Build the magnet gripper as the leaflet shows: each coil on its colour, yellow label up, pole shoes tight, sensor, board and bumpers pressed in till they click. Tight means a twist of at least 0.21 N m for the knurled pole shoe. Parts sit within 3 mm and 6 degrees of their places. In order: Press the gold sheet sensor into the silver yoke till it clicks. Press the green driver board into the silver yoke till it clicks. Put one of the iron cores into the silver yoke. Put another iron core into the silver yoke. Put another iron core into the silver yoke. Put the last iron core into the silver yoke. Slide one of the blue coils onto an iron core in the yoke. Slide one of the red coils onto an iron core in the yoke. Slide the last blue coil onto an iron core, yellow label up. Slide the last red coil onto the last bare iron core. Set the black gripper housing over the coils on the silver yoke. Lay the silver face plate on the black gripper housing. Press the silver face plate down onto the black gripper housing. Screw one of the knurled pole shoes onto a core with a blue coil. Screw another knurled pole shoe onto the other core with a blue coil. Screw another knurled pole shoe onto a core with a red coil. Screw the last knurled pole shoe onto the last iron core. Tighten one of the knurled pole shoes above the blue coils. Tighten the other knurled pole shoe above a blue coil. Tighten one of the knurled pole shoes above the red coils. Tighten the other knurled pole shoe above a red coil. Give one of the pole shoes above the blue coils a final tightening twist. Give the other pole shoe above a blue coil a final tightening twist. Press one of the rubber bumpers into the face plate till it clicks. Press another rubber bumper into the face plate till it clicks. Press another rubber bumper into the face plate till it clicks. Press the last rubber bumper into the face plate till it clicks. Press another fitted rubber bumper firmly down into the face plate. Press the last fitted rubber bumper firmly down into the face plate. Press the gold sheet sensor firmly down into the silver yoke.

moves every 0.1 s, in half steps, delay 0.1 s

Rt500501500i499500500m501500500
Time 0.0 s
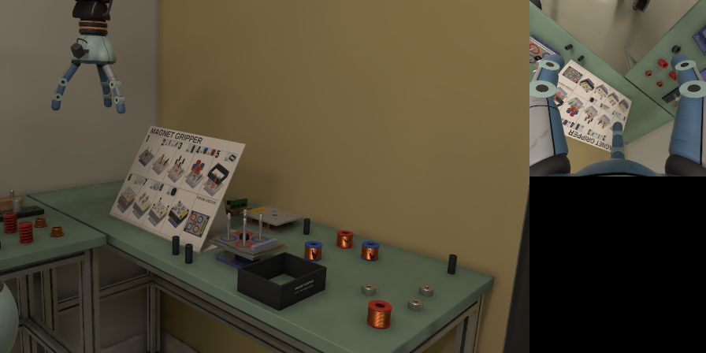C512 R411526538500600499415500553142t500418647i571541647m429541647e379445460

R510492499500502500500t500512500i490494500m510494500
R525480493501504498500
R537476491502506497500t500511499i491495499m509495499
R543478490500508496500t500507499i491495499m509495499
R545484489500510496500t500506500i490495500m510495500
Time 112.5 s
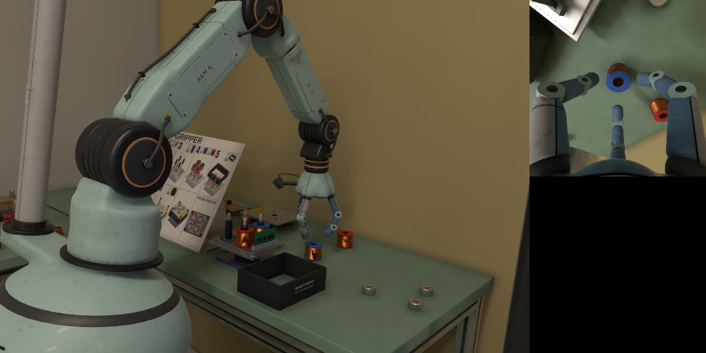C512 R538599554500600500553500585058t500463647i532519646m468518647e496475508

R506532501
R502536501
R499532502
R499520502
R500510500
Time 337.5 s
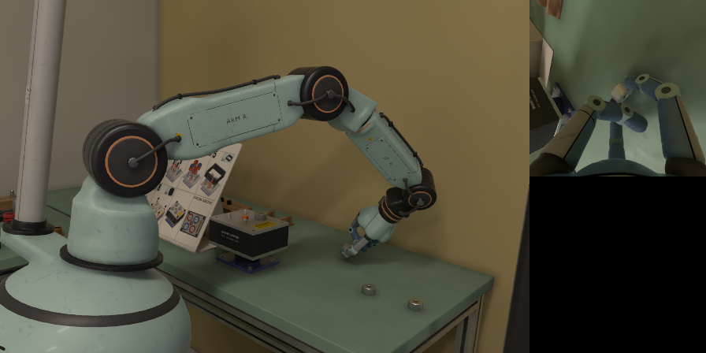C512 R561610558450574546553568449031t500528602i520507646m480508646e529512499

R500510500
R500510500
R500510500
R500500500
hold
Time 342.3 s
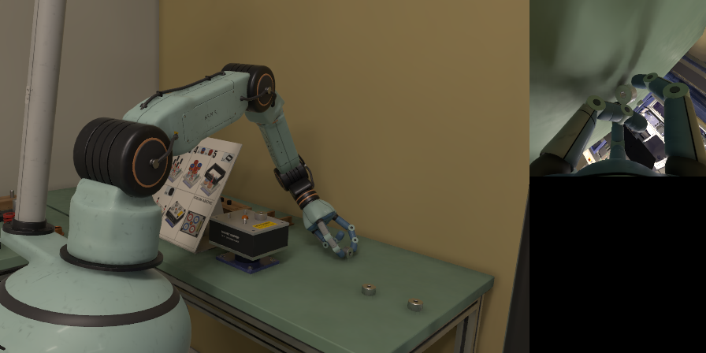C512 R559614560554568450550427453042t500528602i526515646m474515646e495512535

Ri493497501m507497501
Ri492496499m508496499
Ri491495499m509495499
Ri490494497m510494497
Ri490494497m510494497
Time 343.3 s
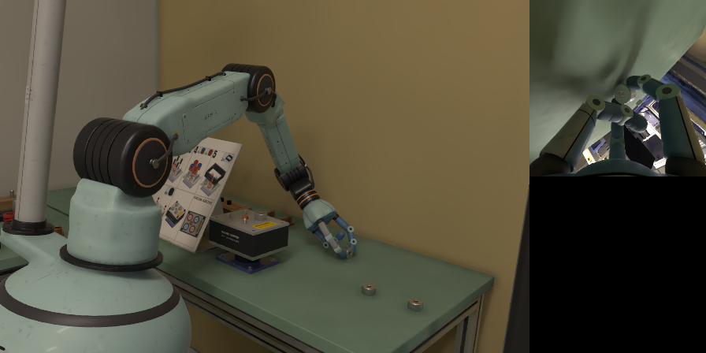C512 R559614559554568450550427454033t500528602i520510647m480510647e495512535

hold
R499496502
R499492502
R500488500
R500488500
R500492500
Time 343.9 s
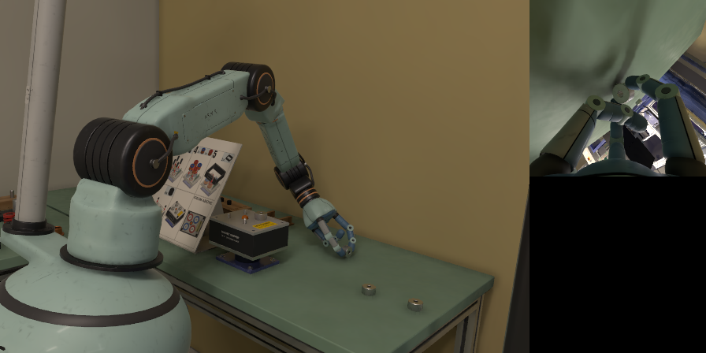C512 R559612560554568450550427454032t500528602i520509647m480509647e495510535

R500496500
hold
R500500500
R500500500502500501500
R500498500510500510500
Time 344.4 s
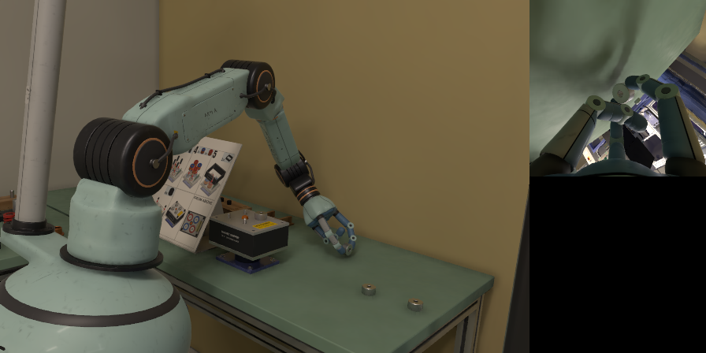C512 R559612560554568450550427454032t500528602i520509647m480509647e495510535

R501496498518500522500
R504494498522500526500
R504494498524500527500
R503496499524500527500
R501496498524500527500
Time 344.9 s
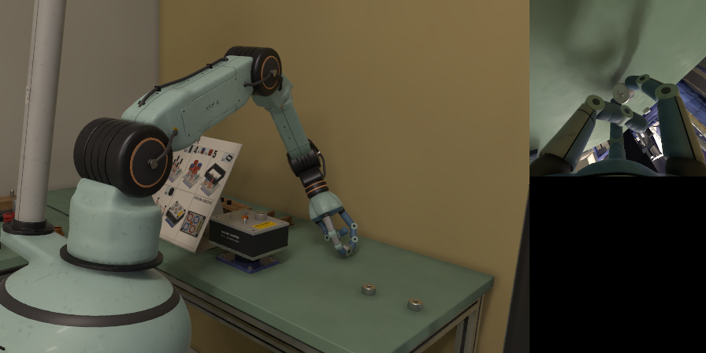C512 R559611560538585464563448442032t500528602i520509647m480509647e500500527

R504494498525500525500
R504494498525500525500
R504496498524500527500
R505496496524500527500
R505496496524500527500
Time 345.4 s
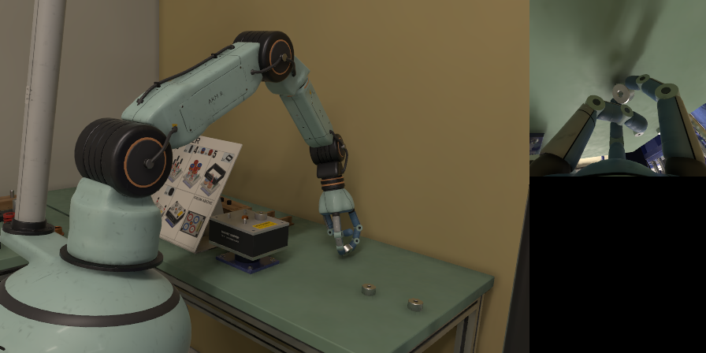C512 R559611560517597482571475435032t500528602i520509647m480509647e504495520

R505498496522500526500
R505498496523498524500
R505498496524498527500
R503498495524500527500
R503500495524500527500
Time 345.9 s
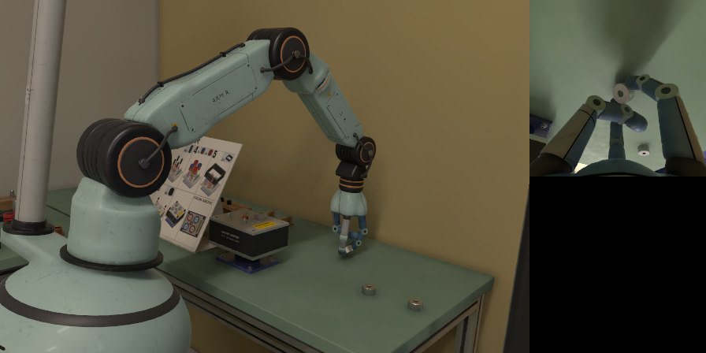C512 R559610560491599506574511433032t500528602i520509647m480509647e513495511

R505500496524500527500
R505500496524500527500
R505500496524500527500
R505500496524500527500
R503502495524500527500
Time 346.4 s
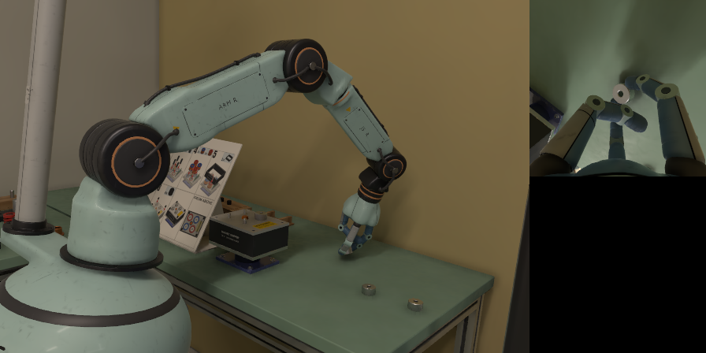C512 R560610559467590527567543439032t500528602i520509647m480509647e522502505

R503502495525500525500
R505502496523500524500
R505502496522500526500
R502502497513500517500
hold
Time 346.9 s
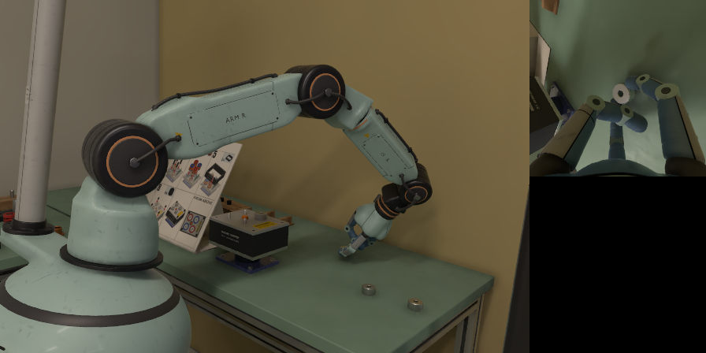C512 R560610559447573544553568450032t500528602i520509647m480509647e529514500

hold
hold
hold
R500504500
R500506500
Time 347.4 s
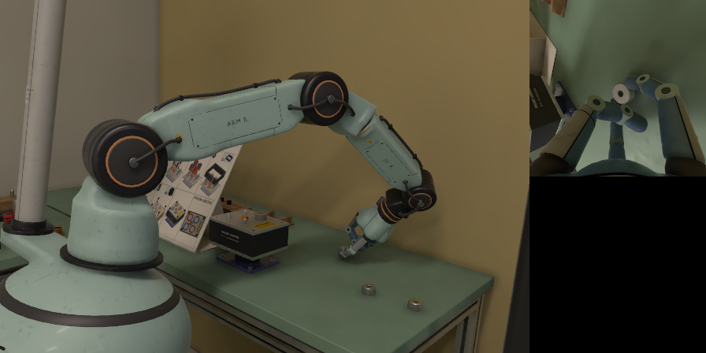C512 R560610559447572545553569451032t500528602i520509647m480509647e530514500

R500508500
R500510500
R500512500
R500512500
R500500500
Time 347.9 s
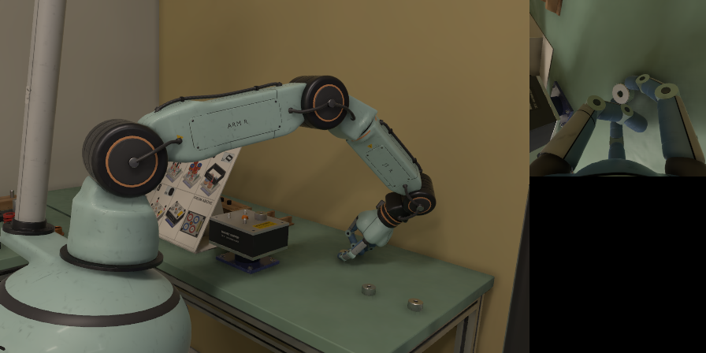C512 R560612559447572545553569451031t500528602i520508646m479508647e530516501

hold
hold
hold
hold
hold
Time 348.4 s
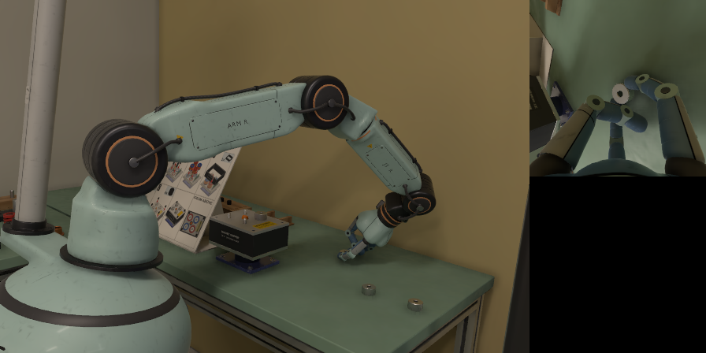C512 R560612559447572545553569451031t500528602i520508647m480508647e530516501

Ri495500498m505500498
Ri506504499m493504500
Rm494503498
Ri506503498m494503498
Ri507505500m495504500
Ri503503501m498503501
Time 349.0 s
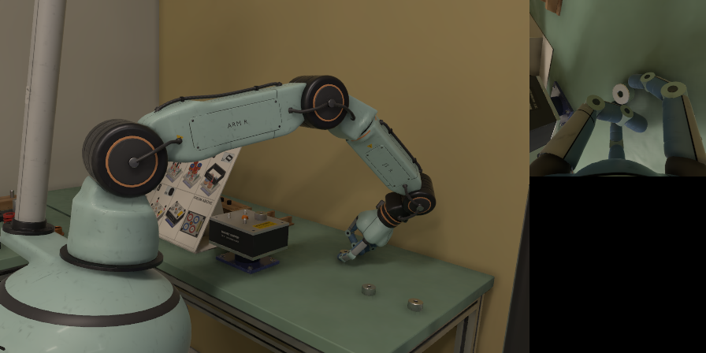C512 R560612559447572545553569451041t500528602i526511645m473512645e530516501

Ri501504502m500502501
Ri500505503m502503502
Ri498506502m503504502
Ri498507502m504504502
Ri499509502m504505502
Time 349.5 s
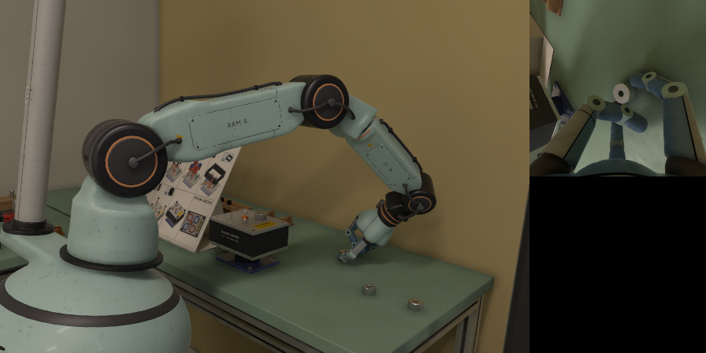C512 R560611559447572545553569451042t500528602i526513647m474513647e530515500

R500506500500500500500i500510502m503506501
Ri500510501m502506500
R500506500
R500498500
R500486500
R502472497i502498499m496497499
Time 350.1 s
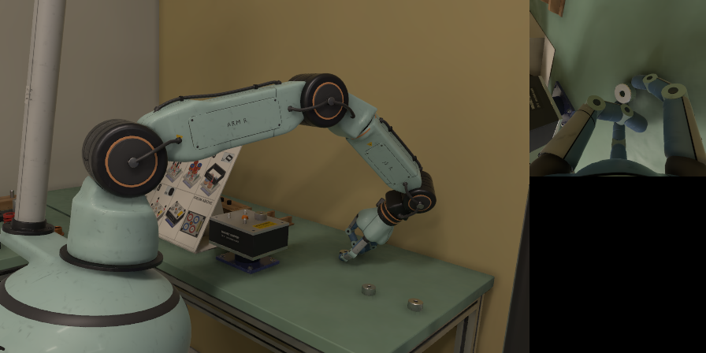C512 R560610559447572545553569451043t500528602i525520648m477518648e529514500

R506462494i503492498
R505472496i501493498m497496499
Ri500499500m499500500
Rm500501500
R500500500t500497508i494498501m506498500
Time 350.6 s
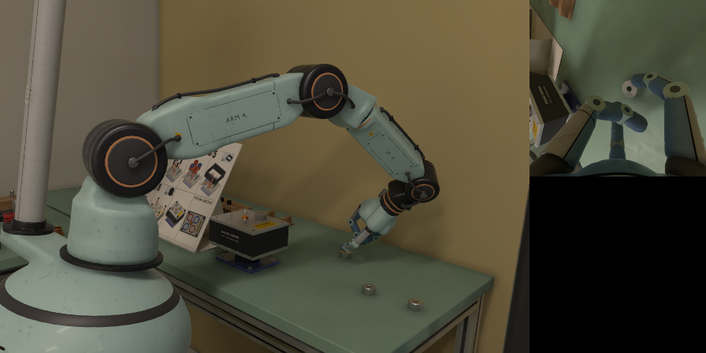C512 R561604558447572545553569451043t500528602i527514647m474514647e529511499

R499492502488500484500t500466536i499500500m501500500
R495482504468500463500t500447542
R492478507458500453500t500455532
R493480505456500448500t500471512i501501500
R494480506454502447500t500488503m499501500
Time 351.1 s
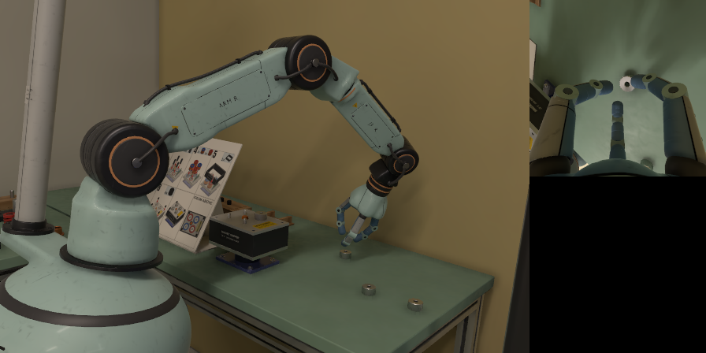C512 R560602558473594522570534437037t500478645i526514647m475514647e517494505

R494478506454502447500
R496482507469500462500
R497492505487500483500t500498501
R500500500
hold
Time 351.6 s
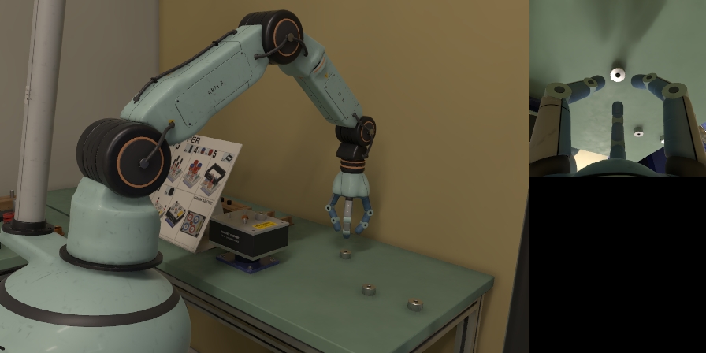C512 R560598558500600500574500433043t500471647i526514647m474515647e507486510

Rt500499500
R500512500
R501528498498498499500
R501546498
R500558500
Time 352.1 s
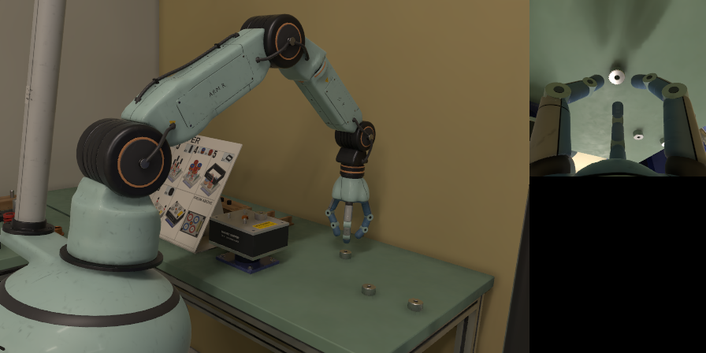C512 R561604558500600499574499433043t500470647i526514647m474515647e508489512

R500554500
R500538500
R500522500
hold
hold
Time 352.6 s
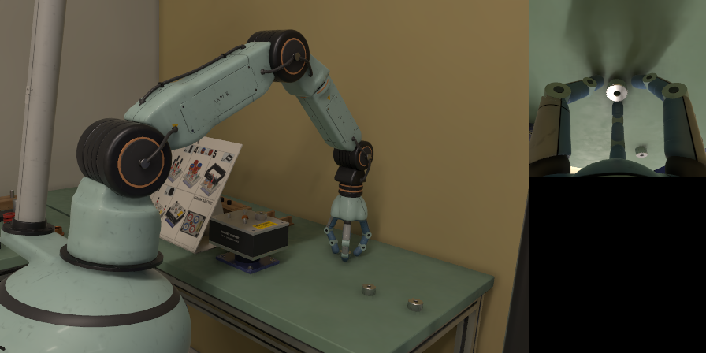C512 R560613558500600499574499433043t500470647i526514647m474515647e511495514

Rt500503500i498499500m502499500
Rt500505500i496498500m504497500
Rt500505500i496498500m504497500
Rt500505500i496498500m505497500
Rt500505500i496498500m505498500
Rt500505500i496498500m505498500
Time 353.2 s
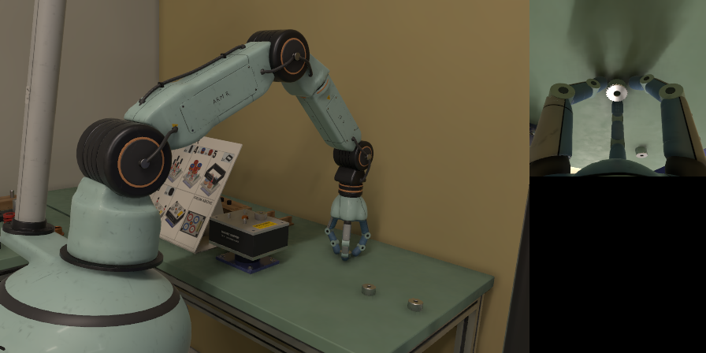C512 R560613558500600499574499433034t500476647i522513647m478512647e511495514

Rt500505500i496497500m505498500
Rt500499500i496497500m501499500
Rt500499500i495497500
Rt500506498i495497498m506496497
Rt500511496i490494494m512493494
Rt500512495i489494493m514492493
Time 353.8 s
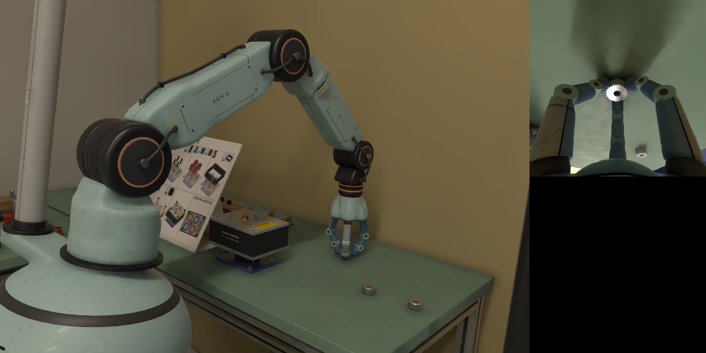C512 R560613558500600499574499433024t500480647i517510647m482511647e511495514

Rt500510496
R500484500500496500500
R500464500500492500500
R498446499500474500500i489494495
R498436499500452500500t500510496
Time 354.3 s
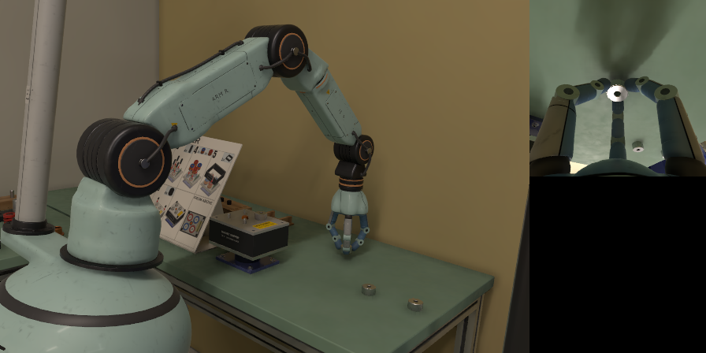C512 R560606558500600500580499441024t500480647i517509646m483511646e509490512

R498434499500438500500t500512495i487493494m514491493
R497440501499434502500t500513494i485492492m516490491
R494444499499434502500t500514494i484491492m517490491
R489448499500432500500
R483456497500434500500t500513494
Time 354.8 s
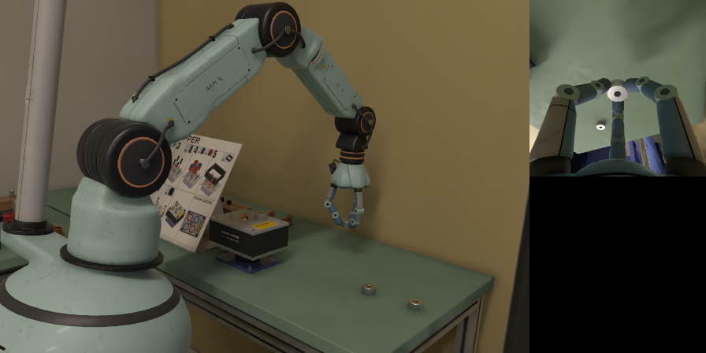C512 R559590558500600500600500499023t500481646i517510646m483511646e504481508

R479460497497434501500
R475462495497432501500
R472468496500432500500
R468474496500434500500
R464478494499434502500
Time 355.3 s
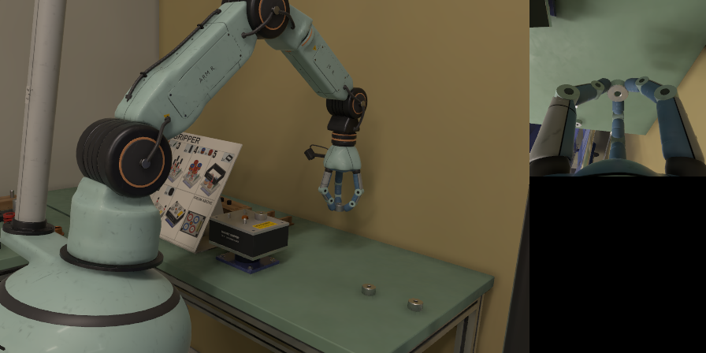C512 R552581557500600500581500558023t500481646i517510646m483511646e498473505

R464482494499432502500
R464488494499432502500
R463492493500432500500
R462494494500434500500
R462496494499434502500
